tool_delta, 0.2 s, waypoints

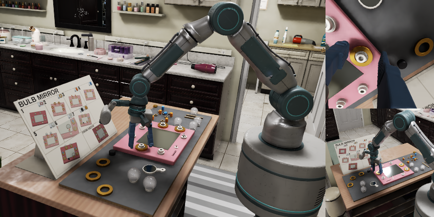R -87 545 975, -9 100 -2, -97 -9 -23, 62. Base. Camera 609, 2 37 93, 100 -6 0

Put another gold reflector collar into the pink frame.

R534525482500500500500 B500500500
